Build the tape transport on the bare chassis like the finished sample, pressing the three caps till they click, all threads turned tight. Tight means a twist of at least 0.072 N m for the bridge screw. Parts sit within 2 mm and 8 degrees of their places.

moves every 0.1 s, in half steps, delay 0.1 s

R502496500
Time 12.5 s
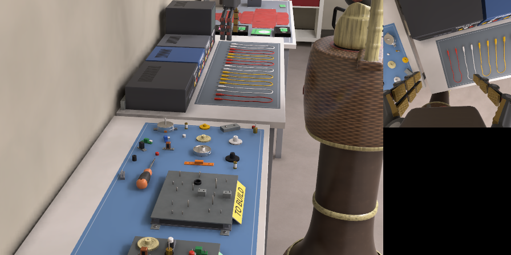C524 R541642793500600500534500594132e600496755

B500502500
B499509500
R502498498 B498518500
B497527500
B497535500
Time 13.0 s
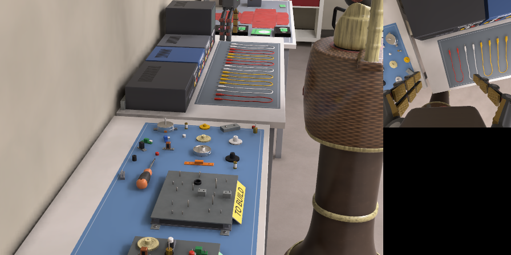C524 R540643789500600499534500594132e600496752

B496542499
B496549499
B495554500
B495558500
B495560499
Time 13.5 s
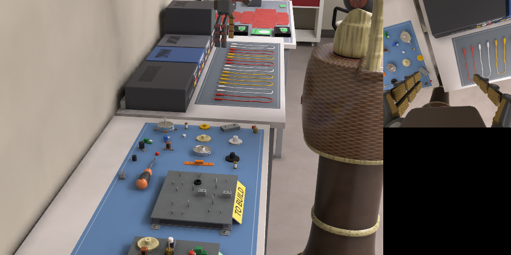C524 R533643764500600500534500594132e594496730

B495561499
B494560500
B494559500
B495556500
B495551499
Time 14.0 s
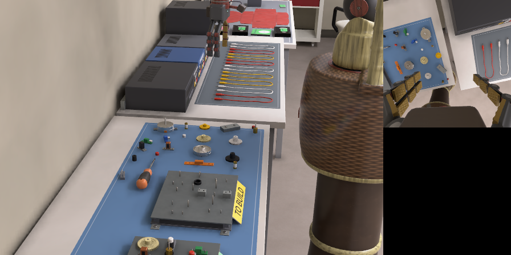C524 R525642733500600500534500594132e586496699

B496545499
B496538500
B497530500
B498521500
B499513500
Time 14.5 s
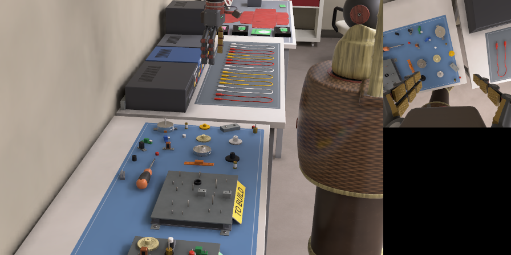C524 R520642713501600500534500594132e580496678

hold
hold
hold
hold
hold
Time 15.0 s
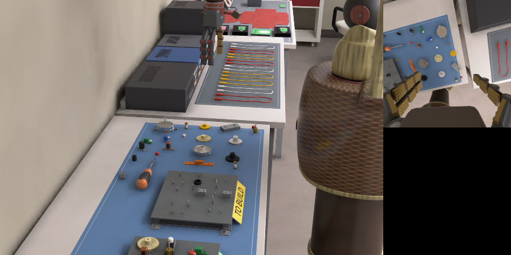C524 R520643712500600500534500594132e580496674

R490514500500500500460
R476538505500500500460
R455568510500500500460
R441590513
R433604515500502502460
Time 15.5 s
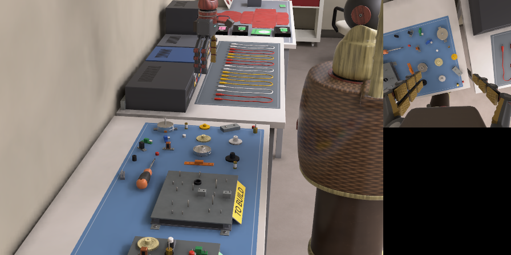C524 R513653713501600500534500594126e572502678

R429604517502502502460
R421588518502500502460
R409568520502500502468
R399554521
R399552521
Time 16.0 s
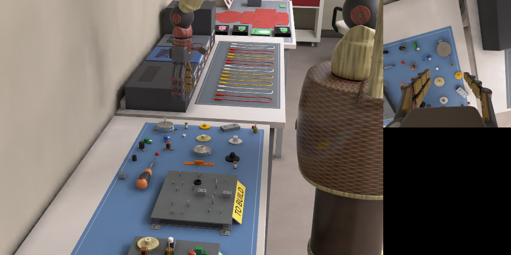C524 R491677719502600500535499594092e551524686

R423558516
R455564510
R484552503
R496532502
R502514500
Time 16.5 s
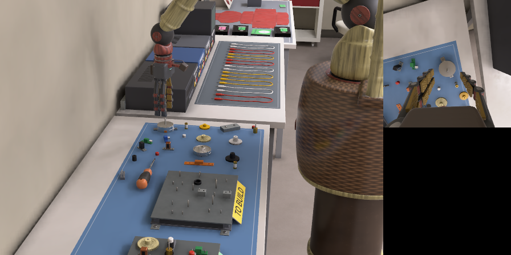C524 R476692722502600500535499594073e539544689

R504508500
R502502500500502502500
hold
hold
R502496500
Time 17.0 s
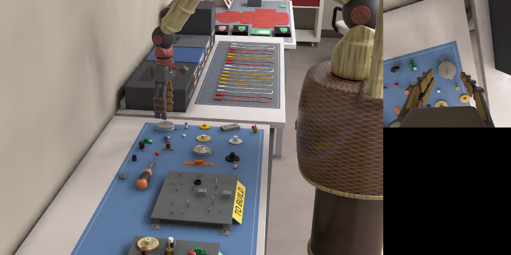C524 R476694722501600500536500593073e539546690

hold
hold
hold
hold
R504494498
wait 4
R502510500500498500500
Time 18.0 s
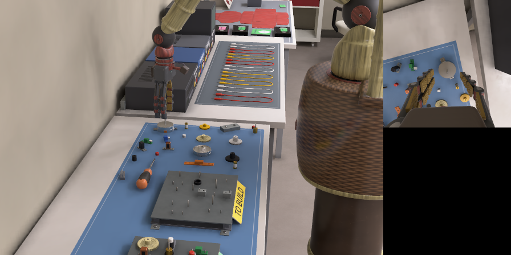C524 R476694722500600500536500593073e539546690

R502524500
R502538500500498500500
R500538502
R504534500
R502526500
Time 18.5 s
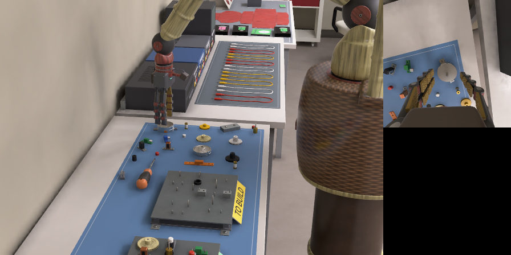C524 R476701722501600500535500594073e537552691

R502520498
R502514498
R504506498
R502500500
hold
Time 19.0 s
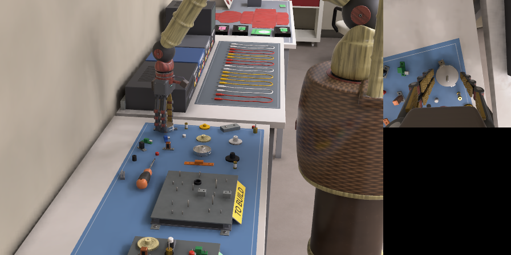C524 R476707722501600500535500594073e536556691

R502496500500500500479
hold
hold
hold
hold
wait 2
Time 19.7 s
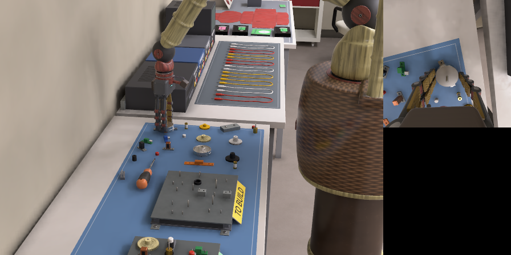C524 R476707722501600500535500594061e536556691

hold
hold
hold
R502478498
R502454494500498502500
R503426474500492502500
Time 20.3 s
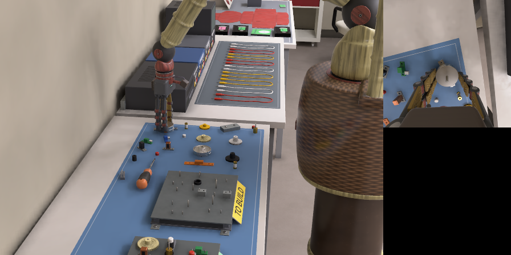C524 R476706722501600500535500594060e536555691

R509416446500484500500
R508428414500476498500
R511452390500468498500
R512478376500464498500
R512490374498462500500
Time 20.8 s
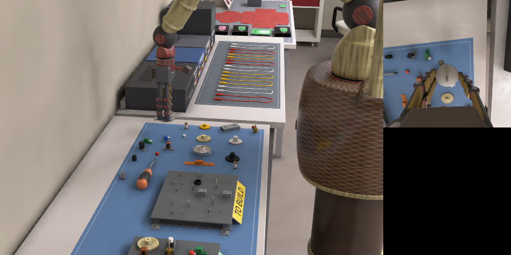C524 R478689705500600501518499598060e539538680

R514498375498462500500
R514496375498462500500
R514496375498462500500
R514496375498462500500
R514496375498464500500
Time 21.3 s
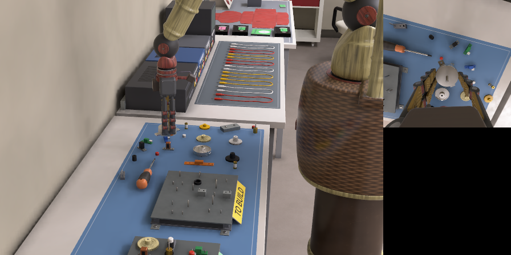C524 R480689672500600501484499599060e538532661

R514496375498464498500
R514498377498462500500
R512496376498462500500
R514496375498462500500
R514496375498462500500
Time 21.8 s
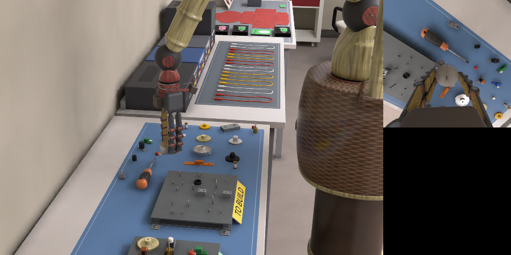C524 R483689638500600501451499587060e539530640

R514496375498462500500
R514496377498464500500
R512498380498464500500
R511504386498466500500
R509510404498472500500
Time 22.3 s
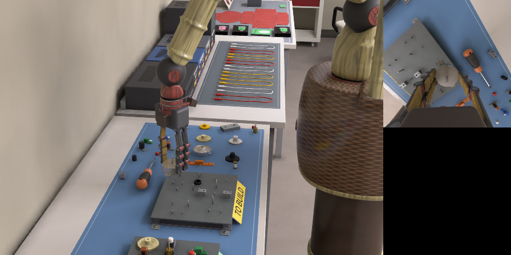C524 R486689606500600501425499566060e541531620

R509516428498478500500
R506520458498486500500
R503520484
R502514498
R502506502498500502500
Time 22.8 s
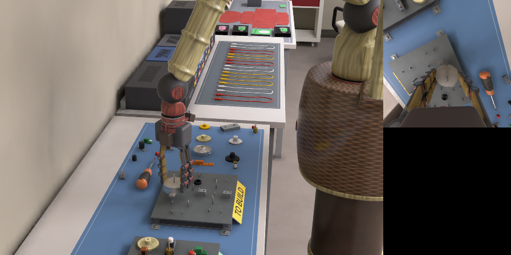C524 R488694589501600501415500552060e541537610

R504502502
hold
hold
R502496500
hold
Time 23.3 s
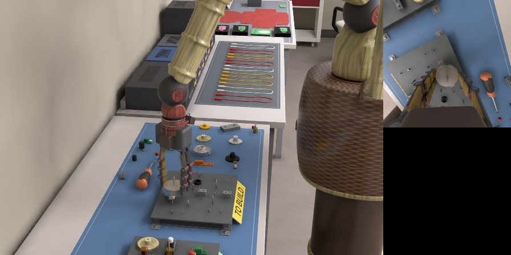C524 R488696589500600500415500552060e541538610

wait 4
R504496502
hold
hold
R502494502
hold
hold
R504498502
R504500504
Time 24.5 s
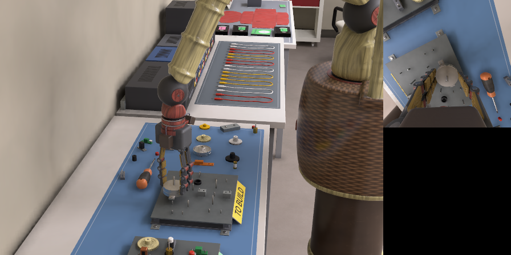C524 R488696589500600500415500552060e541538610

R504500504
hold
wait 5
R504498500
hold
R504498500
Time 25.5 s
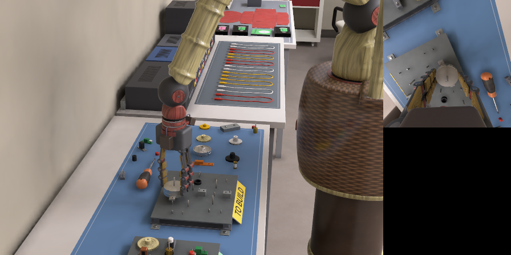C524 R488697589500600500415500552060e540538610

hold
R502498502
R502500502
R502502502
R502502500
R504500500
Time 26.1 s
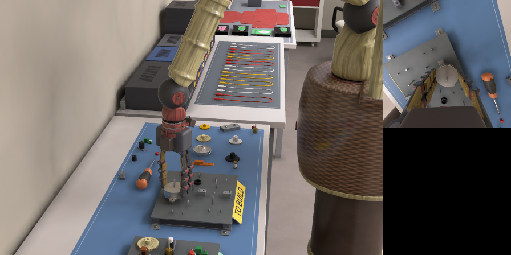C524 R488698589500600500415500552060e540539610

hold
R502496502500500500500
hold
hold
R504502500
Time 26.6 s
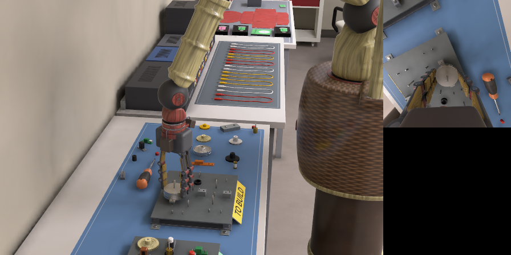C524 R488698589500600500415500552060e540540610

R504508500
R504510500
R502506502
hold
hold
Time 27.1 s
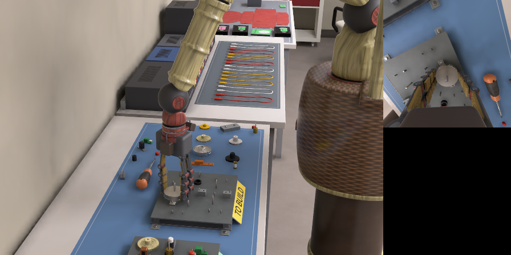C524 R488701589500600500415500552060e539542609

R504498500500500500510
R504498500500500500506
hold
hold
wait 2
R502492502
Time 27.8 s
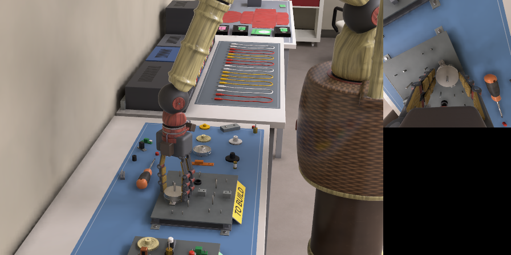C524 R488701589500600501415500552066e539542609

R502478502
R502460502
R502448502
R504444504500500500506
R507446516500504500500
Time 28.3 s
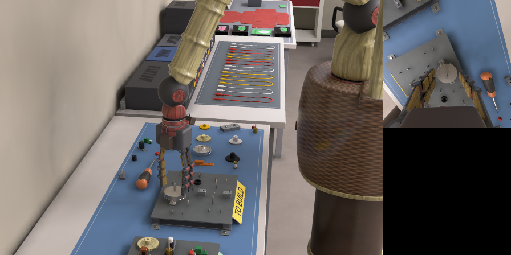C524 R488695589500600500415500552066e541537610

R510450537500508500500
R521464573500516498500
R527476605500522498500
R532488622500526500500
R534494624500528500500
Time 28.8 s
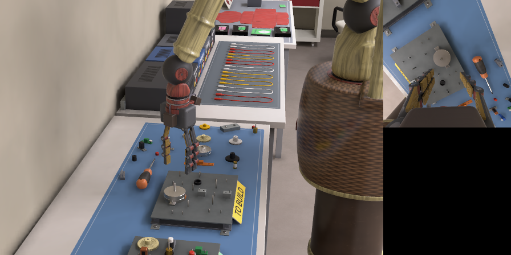C524 R492685603501600500421500561072e545526620

R536498624502528500500
R534496624502528500500
R534498624502528500500
R532498624502528500500
R534500626502528500500
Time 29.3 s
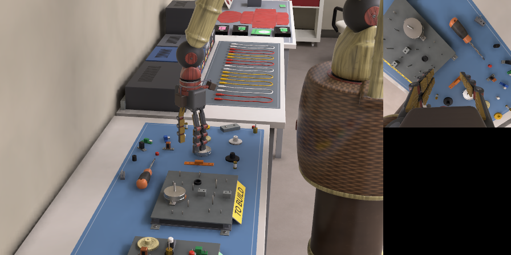C524 R500684636500600499439501579072e547521639

R534504624502528498500
R530520616502526498500
R525536603502522500500
R520552575502516500500
R514558545502510500500
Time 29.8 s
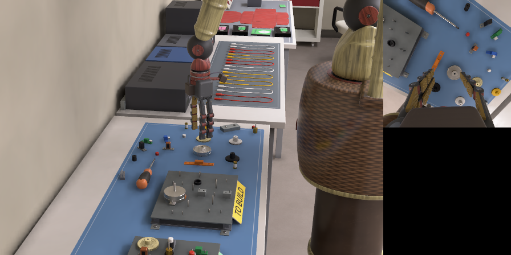C524 R508688666501600499459501591072e548523659

R507548520
R504532508
R504516502
R504506500
R502500502
